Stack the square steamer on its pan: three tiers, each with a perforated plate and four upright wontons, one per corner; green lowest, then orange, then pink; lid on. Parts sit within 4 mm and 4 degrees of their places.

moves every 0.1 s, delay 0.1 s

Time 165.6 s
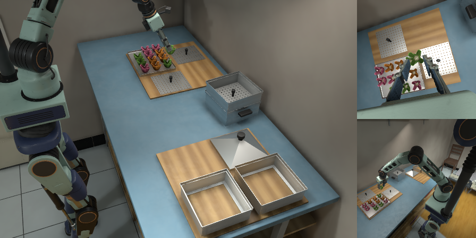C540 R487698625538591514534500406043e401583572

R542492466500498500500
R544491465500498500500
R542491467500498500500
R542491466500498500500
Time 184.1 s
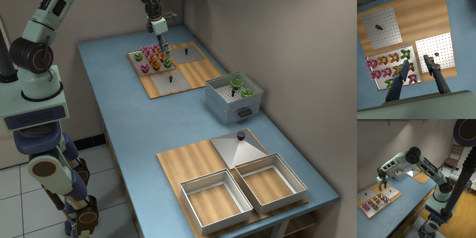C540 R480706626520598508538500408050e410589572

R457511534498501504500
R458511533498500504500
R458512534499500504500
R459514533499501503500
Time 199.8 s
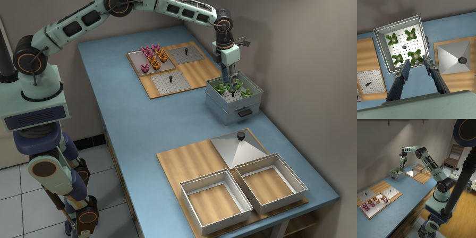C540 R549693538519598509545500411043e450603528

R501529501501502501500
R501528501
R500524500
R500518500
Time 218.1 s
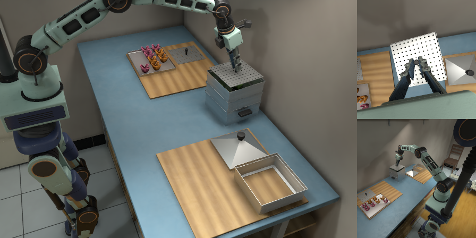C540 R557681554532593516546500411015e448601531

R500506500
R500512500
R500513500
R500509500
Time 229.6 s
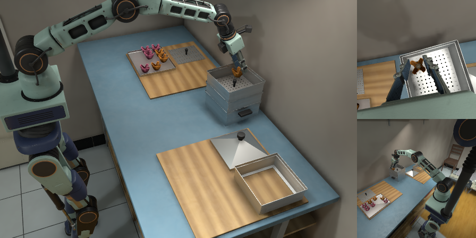C540 R564693569539590520544500410043e452612538

R500507500
hold
hold
hold
R500500500500500500504
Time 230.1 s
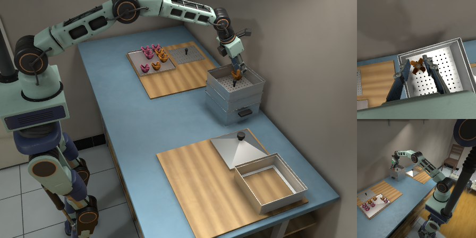C540 R564696569539590520544500410043e452613538

hold
hold
hold
R500493500
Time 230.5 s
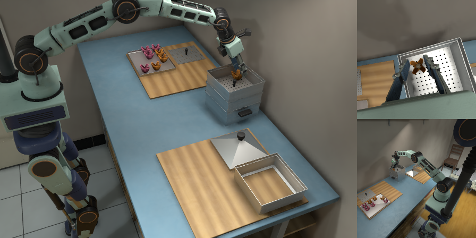C540 R564696569539590520544500410047e452613538

R500485500500500500505
R499473501
R495467503
R485470509500501500500
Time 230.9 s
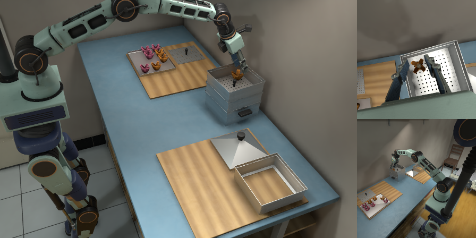C540 R564690569540590520544500410052e451611538

R474481515
R464490522
R458497526500501500500
R456502527e468470519
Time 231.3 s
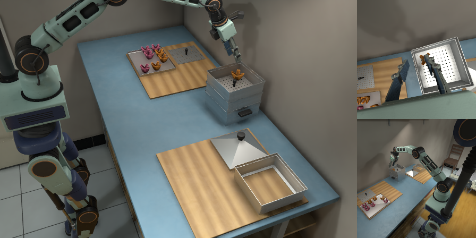C540 R554680575540590520543501410052e442597541

R455506528499501501500e469476519
R456511527499501501500e472481517
R457516526500501500500
R459518525
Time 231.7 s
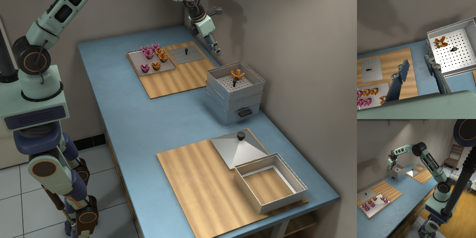C540 R535683588541589518541500409052e429585548

R459519525500501501500
R457520526
R458520526499501501500
R459520525499502500500
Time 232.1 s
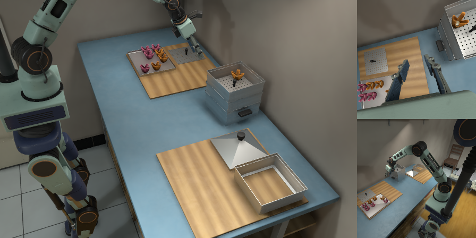C540 R517691599541589518540501408052e419581555

R459520525
R458520526500501500500
R458520525
R459520525500501501500
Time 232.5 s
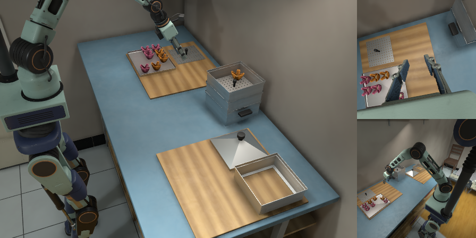C540 R499699610542589517538500407052e409581565

R459519525
R458519525500501500500
R459520524
R461521524500501500500
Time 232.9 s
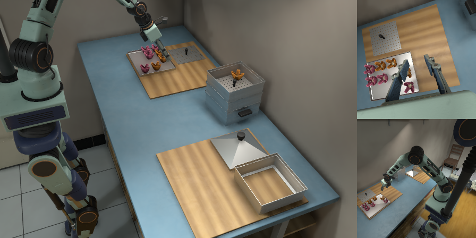C540 R481708621542589517536500407052e397584575

R466522520
R477520514499501500500
R489515507
R496508503
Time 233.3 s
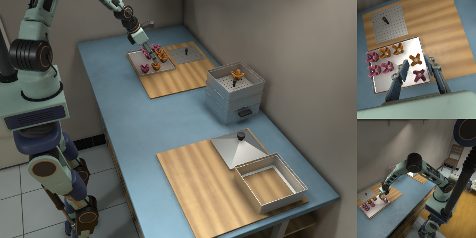C540 R467717630543589515535499406052e387591584

R499503500
hold
R500500500
hold
hold
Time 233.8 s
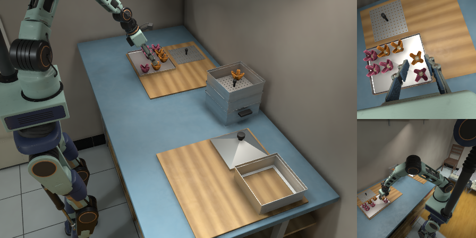C540 R466719631543589515535499406052e386592585

R500503500501501500500
R501507500
R501510500500501500500
R500510500
R500508500
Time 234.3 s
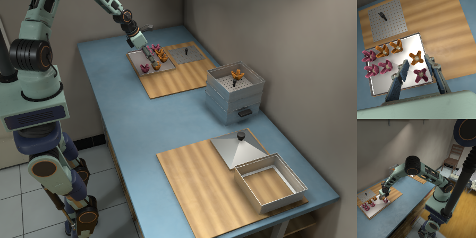C540 R466721631543589515534500406052e387594586

R500504500
hold
hold
R500500501500500500489
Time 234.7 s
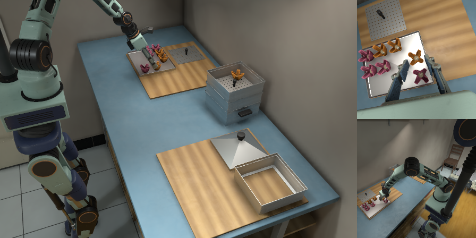C540 R466724631543589515533500406052e387595587

hold
R500500500
hold
hold
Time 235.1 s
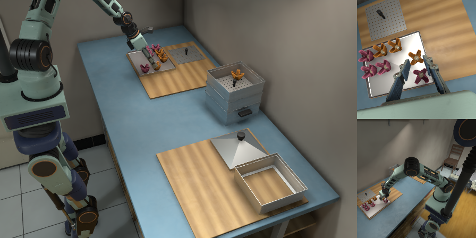C540 R466724631543589515533500406043e387595587

hold
R500492500
R502483499
R508472494
R516466486500499500500
